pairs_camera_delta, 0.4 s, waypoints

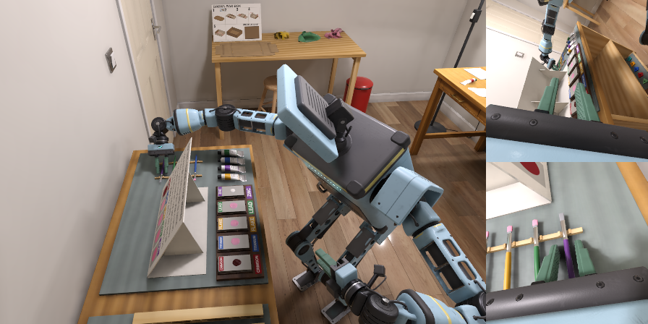R -366 41 1467, 6 99 -11, -100 6 -4, 26. L 219 268 907, -42 -39 82, 23 83 51, 28. Base. Camera 972, -1 -78 -63

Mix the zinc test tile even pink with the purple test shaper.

R: position x=+0 y=+1 z=+0 grip=-3 | L: position x=+0 y=+0 z=+0 | base forward=+0 left=+0 turn_left=+0.0
